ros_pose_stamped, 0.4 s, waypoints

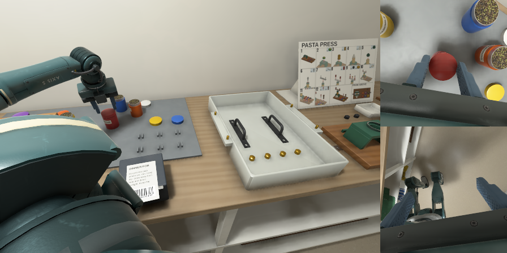R 391 -279 400, 0 0 -100, 0 -100 0, 110. L 261 679 96, 12 31 -94, 95 -33 1, 48. Base. Head 45 39. Camera 90 60 454, 55 55 -63, 70 -71 0
right_pose: {position: {x: 0.3909, y: -0.2792, z: 0.4003}, orientation: {x: -1.000, y: 0.000, z: 0.000, w: 0.000}}
right_gripper: {position: 0.1100}
left_pose: {position: {x: 0.2606, y: 0.6786, z: 0.0963}, orientation: {x: -0.801, y: -0.573, z: -0.143, w: 0.094}}
left_gripper: {position: 0.0482}
base: {forward: 0.0000, left: 0.0000, turn_left: 0.000}
head: {pan: 0.779, tilt: 0.679}

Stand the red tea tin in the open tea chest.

right_pose: {position: {x: 0.3911, y: -0.2791, z: 0.3999}, orientation: {x: -1.000, y: 0.000, z: 0.000, w: 0.000}}
left_pose: {position: {x: 0.2606, y: 0.6788, z: 0.0942}, orientation: {x: -0.801, y: -0.573, z: -0.143, w: 0.094}}
left_gripper: {position: 0.0620}
base: {forward: 0.0001, left: 0.0000, turn_left: 0.000}
